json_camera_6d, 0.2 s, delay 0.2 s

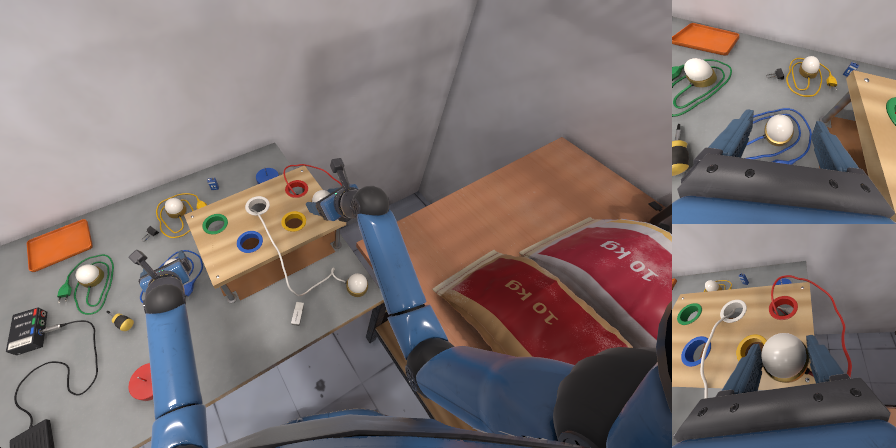R -37 -61 863, -48 -10 87, 77 -52 36, 61. L -450 107 873, -44 -24 86, 84 -44 31, 82. Base. Head -8 55. Camera 1733, 0 -57 -82
{"right": {"position": [-0.037, -0.061, 0.863], "rotation": [-0.418, -0.850, -0.321, 0.774, -0.518, 0.364], "gripper": 0.061}, "left": {"position": [-0.450, 0.107, 0.873], "rotation": [-0.307, -0.863, -0.402, 0.843, -0.443, 0.306], "gripper": 0.082}, "base": [0.000, 0.000, 0.000], "head": [-0.139, 0.959]}

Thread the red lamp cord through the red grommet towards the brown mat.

{"right": {"position": [-0.038, -0.049, 0.881], "rotation": [-0.418, -0.847, -0.328, 0.774, -0.522, 0.359], "gripper": 0.051}, "left": {"position": [-0.457, 0.112, 0.898], "rotation": [-0.307, -0.862, -0.402, 0.843, -0.443, 0.306], "gripper": 0.080}, "base": [0.000, 0.000, 0.000], "head": [-0.139, 0.958]}
